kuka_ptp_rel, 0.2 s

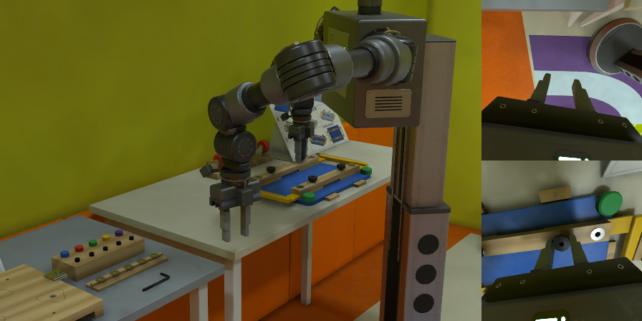R joints 73 107 -130 124 -38 -23 135, 112 -546 62, 0 0 -100, -66 -75 0, 30. L joints 98 50 -122 113 -64 -6 -88, 450 361 143, 0 0 -100, -85 -53 0, 43. Torso joints 851. Base. Camera 602 1794 727, -11 -96 -28, -99 12 0

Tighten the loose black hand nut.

R: PTP_REL {A1 1.28, A2 0.43, A3 -1.17, A4 -0.01, A5 0.32, A6 -0.27, A7 23.01}
R: GRIP(21.5)
L: PTP_REL {A1 -0.11, A2 -0.06, A3 -0.02, A4 -0.09, A5 0.08, A6 -0.05, A7 -0.03}
SET_torso({t1 0.8})
